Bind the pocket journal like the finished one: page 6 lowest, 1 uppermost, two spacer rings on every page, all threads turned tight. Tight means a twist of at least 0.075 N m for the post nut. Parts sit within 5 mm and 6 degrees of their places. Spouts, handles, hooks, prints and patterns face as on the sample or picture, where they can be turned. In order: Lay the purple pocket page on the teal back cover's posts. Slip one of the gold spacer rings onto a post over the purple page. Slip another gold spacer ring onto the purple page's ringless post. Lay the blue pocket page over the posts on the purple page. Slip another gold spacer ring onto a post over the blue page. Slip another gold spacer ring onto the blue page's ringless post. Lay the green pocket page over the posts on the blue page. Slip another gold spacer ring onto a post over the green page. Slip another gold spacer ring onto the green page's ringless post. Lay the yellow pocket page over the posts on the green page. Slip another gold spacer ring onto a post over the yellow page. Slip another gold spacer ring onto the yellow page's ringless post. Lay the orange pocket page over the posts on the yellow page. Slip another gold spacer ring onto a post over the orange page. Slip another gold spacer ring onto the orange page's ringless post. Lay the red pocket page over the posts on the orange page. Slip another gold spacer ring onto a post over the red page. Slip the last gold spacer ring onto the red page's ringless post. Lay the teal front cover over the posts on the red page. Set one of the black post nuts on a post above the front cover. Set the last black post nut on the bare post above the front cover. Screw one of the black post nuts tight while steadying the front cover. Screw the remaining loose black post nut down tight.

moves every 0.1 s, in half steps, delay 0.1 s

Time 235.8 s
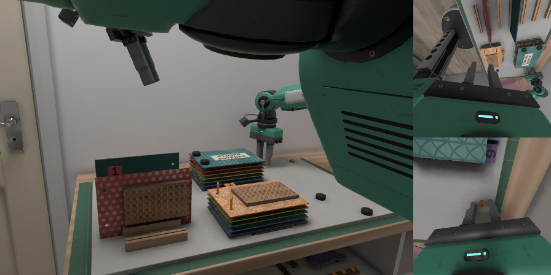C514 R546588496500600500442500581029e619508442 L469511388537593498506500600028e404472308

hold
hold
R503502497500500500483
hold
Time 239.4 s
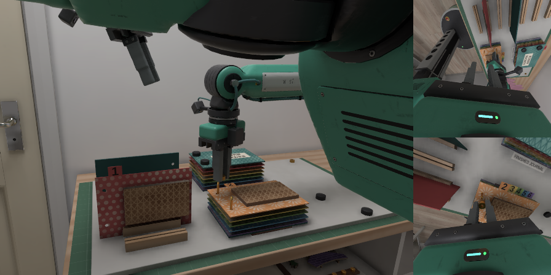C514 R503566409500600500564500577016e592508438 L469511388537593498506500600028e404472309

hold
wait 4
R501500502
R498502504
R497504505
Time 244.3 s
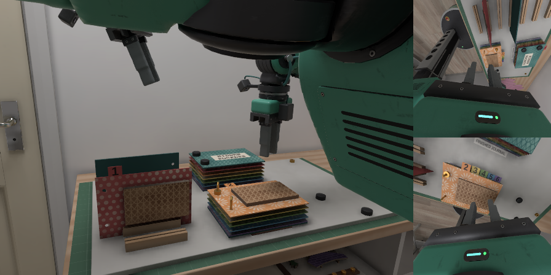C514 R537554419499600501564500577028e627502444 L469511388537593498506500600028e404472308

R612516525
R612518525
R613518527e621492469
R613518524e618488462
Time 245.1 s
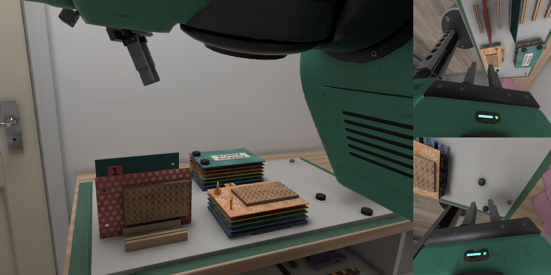C514 R580562429500600500564500577028e670499431 L470511388537593498506500600028e404472308

R602534523
R591538519500500500500
R575542517
R560542514
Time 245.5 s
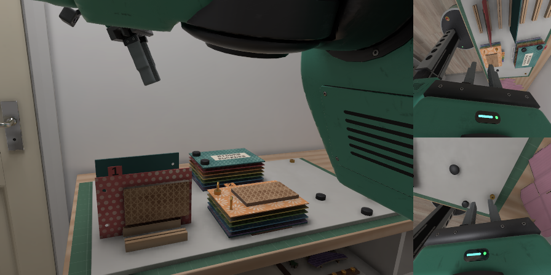C514 R603571434500600500564500577028e692497415 L470511388537593498506500600028e404472308

R540544510
R525544505
R511538501
R504530499
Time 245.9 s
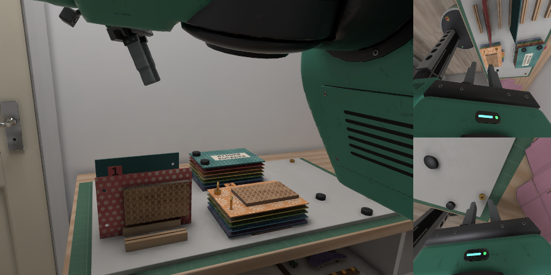C514 R609580436500600500564500577028e695498411 L470511388537593497506500600028e404472309

R500516497
hold
hold
hold
hold
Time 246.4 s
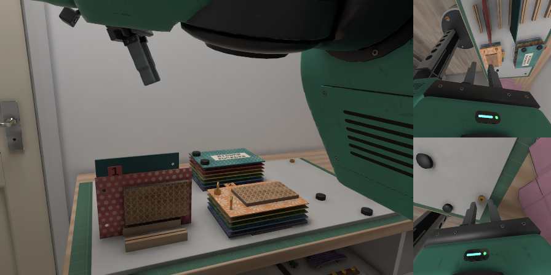C514 R609583435500600500564500577028e694499411 L470511388537593497506500600028e404472309

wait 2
R497512500
R497524500
R497530500
R496526501e486508512
R497518500
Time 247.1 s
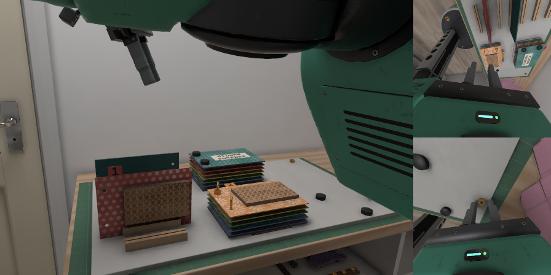C514 R608587436500600500564500577028e692501413 L470511388537593497506500600028e404472309

R500508500
hold
R502500499500500500484
hold
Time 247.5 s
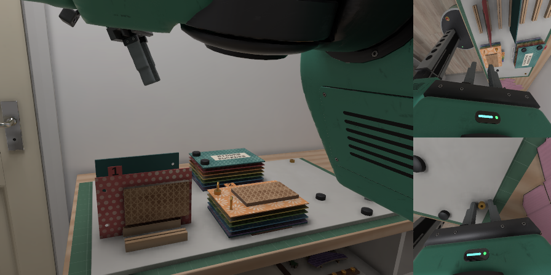C514 R608589436500600500564500577028e692501413 L470511388537593498506500600028e404472309

hold
hold
R500496497
R499486496
R496472495
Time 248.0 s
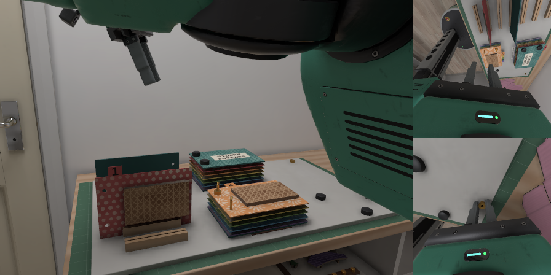C514 R608589436500600500564500577016e692501413 L470511388537593497506500600028e404472309

R481464490
R462460480
R434460467
R414462458
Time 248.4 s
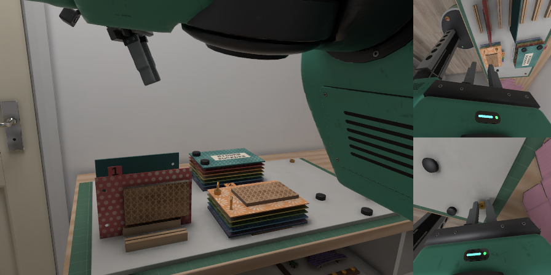C514 R604583434500600500564500577016e691501415 L470511388537593497506500600028e404472309

R403464452e420518561
R400468449
R400470449
R400472449
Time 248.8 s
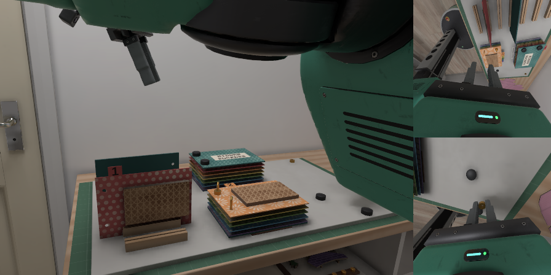C514 R582575424500600500564500577016e671506429 L470511388537593497506500600028e404472309

R402474450
R402476450e383516542
R399476450
R400476452500500500500
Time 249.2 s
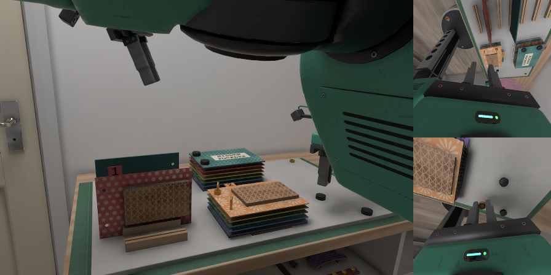C514 R560570414500600500564500577016e647510438 L470511388537593497506500600028e404472309

R402478450
R400478449
R399480447
R400482449
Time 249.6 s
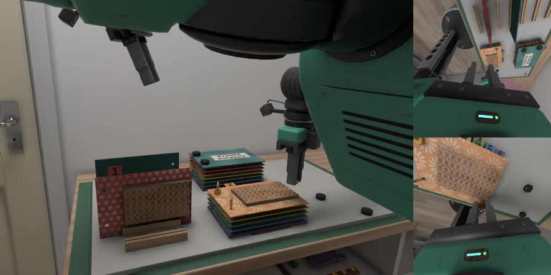C514 R542566405500600500564500577016e627512441 L469511388537593497506500600028e404472309

R400484452
R404488453
R417496458
R436506466
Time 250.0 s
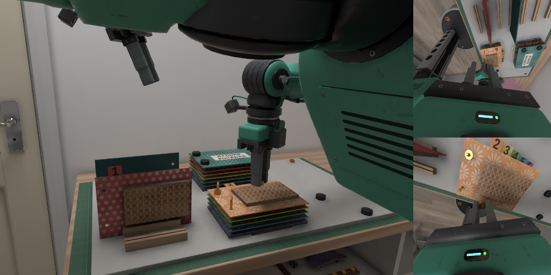C514 R518563394501600500564500577016e597514438 L469511387537593497506500600028e404472309

R465514480
R487516491
R499510498
R502504499
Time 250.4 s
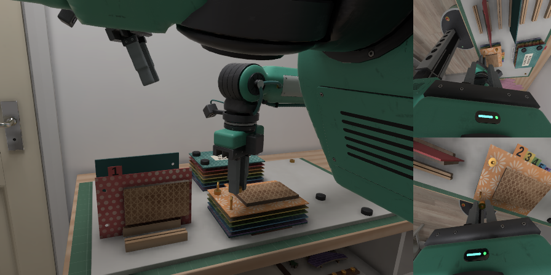C514 R511566391500600500564500577016e592516436 L469511387537593498506500600028e404472309

hold
hold
hold
hold
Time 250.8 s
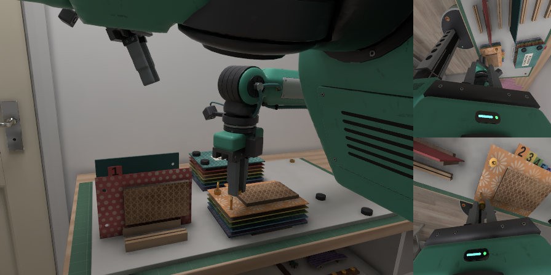C514 R510566391500600500564500577016e592516435 L469511388537593498506500600028e404472309

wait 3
R500500500
R497502503
R494504502
R493504504
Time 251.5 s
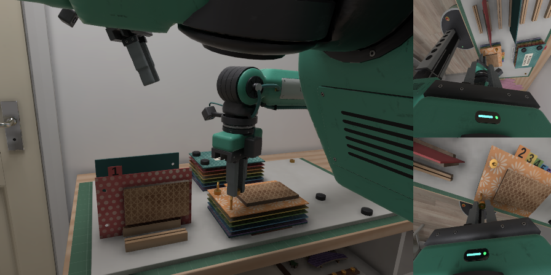C514 R510567391500600500564500577016e591516435 L469511387537593498506500600028e404472309

R494504505
R495504504
R497506503
R500510500
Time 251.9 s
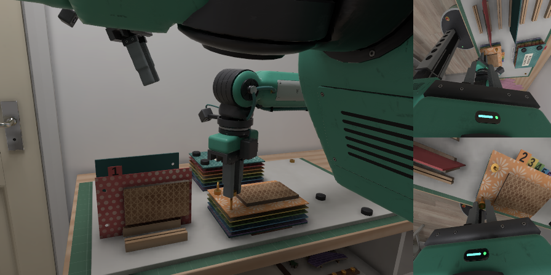C514 R508568392500600500564500577016e591516435 L469511388537593498506500600028e404472309

R502510499
R503510500
R503510500
R502510499
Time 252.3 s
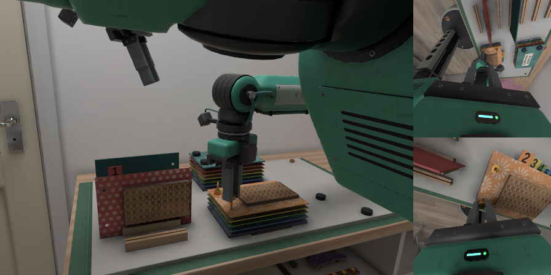C514 R508571392500600500564500577016e591517434 L469511387537593498506500600028e404472309

R502508499
R502508499
hold
hold
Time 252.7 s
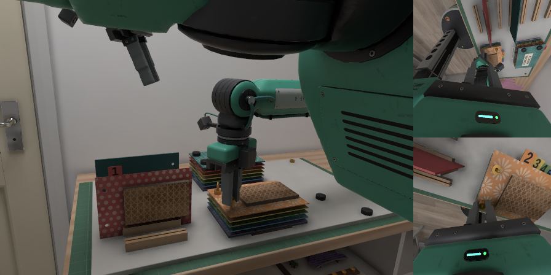C514 R508573392500600500564500577016e591518434 L469511387537593498506500600028e404472309

hold
R504506499
R504516499
R503518497
R502512499500500500512
